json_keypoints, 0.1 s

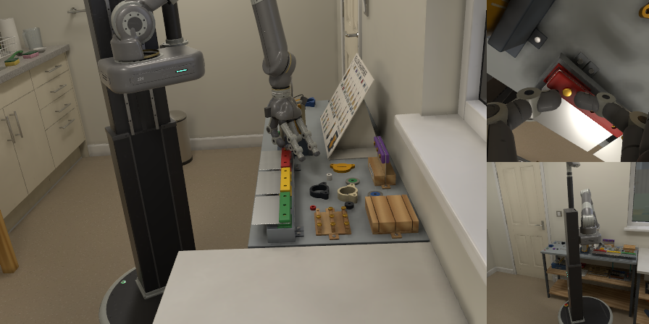R 242 380 841, 1 0 -100, 99 13 1, 15, tips 0 -20 158, 30 119 162, 0 18 160, -30 121 160. Base. Camera 1583 -362 1457, -84 37 -39, 44 89 -10
{"arm": {"points": [241.5, 379.9, 960.6, 225.0, 377.7, 840.5, 259.3, 382.1, 840.7], "thumb": [0.0, -20.2, 157.9], "index": [30.3, 119.3, 161.8], "middle": [0.0, 17.7, 160.1], "ring": [-30.3, 121.4, 159.6]}, "base": [0.0, 0.0, 0.000]}

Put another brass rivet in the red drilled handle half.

{"arm": {"points": [249.0, 377.1, 972.5, 232.6, 374.5, 852.4, 266.8, 379.8, 852.6], "thumb": [0.0, -19.8, 158.0], "index": [30.3, 123.8, 157.7], "middle": [0.0, 17.3, 160.0], "ring": [-30.3, 123.5, 157.5]}}
